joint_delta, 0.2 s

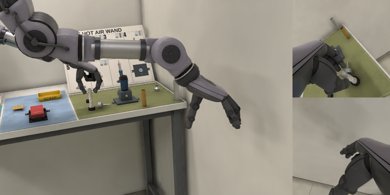R joints 21 -12 62 -16 -46 8, 601 -163 113, 0 0 -100, 100 0 0, 96, tips 15 -12 123, 26 105 124, 5 106 125, -16 106 122, -40 102 103. L joints -41 11 109 -12 -34 33, 232 347 82, 0 0 -100, -97 -26 0, 26, tips 15 -26 124, 22 -67 125, 5 -68 125, -11 -40 66, -27 -38 59. Torso joints 654. Base. Camera 412 -1050 477, 3 95 -30, 100 -5 -7

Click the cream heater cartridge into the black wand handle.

L501505497514504492497t500498500i500503500m500502500r500500501l500500499 B500500500
